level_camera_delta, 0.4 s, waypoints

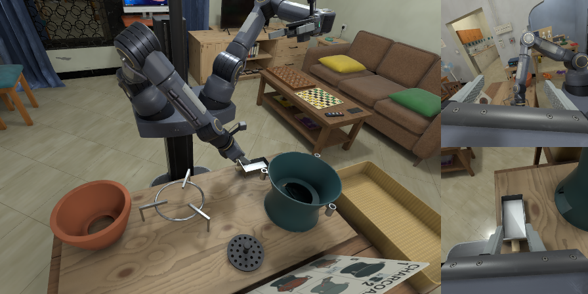R 127 614 674, 63 74 23, 35 0 -94, 40. L 228 199 848, -79 7 -61, -55 35 75, 110. Base. Camera 1526, 3 64 77, 100 -5 0

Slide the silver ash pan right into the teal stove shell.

R472536492499499500500 L500500500500500500500 B500500500
